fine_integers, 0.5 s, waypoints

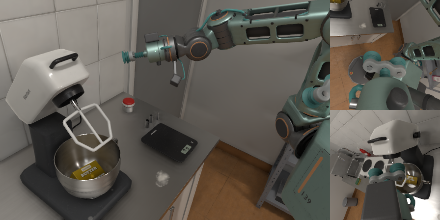R 586 -375 505, 95 -14 -29, -25 -88 -41, 40. L 313 -27 615, -6 -68 -73, -89 -29 35, 40. Camera 645 247 785, -24 -78 -57, -97 21 12
58578,-37546,50461,-22895,6918,-17586,4000,31322,-2666,61493,20590,-13073,4353,4000

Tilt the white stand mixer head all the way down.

69419,-37090,54490,-24374,5616,-21596,4000,31443,-2848,61466,20593,-13070,4344,4000
